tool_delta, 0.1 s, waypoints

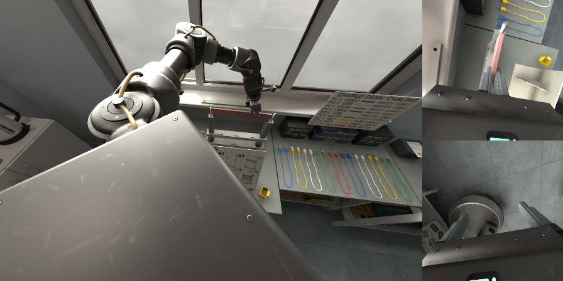R 238 955 -393, 0 100 0, -17 -1 -99, 110. L 249 559 537, 35 94 -4, -12 0 -99, 8. Base. Head 55 57. Camera 1609, 0 83 55, 100 0 0

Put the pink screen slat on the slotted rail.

R499500500 L499500508500500500492 B500500500 E496499
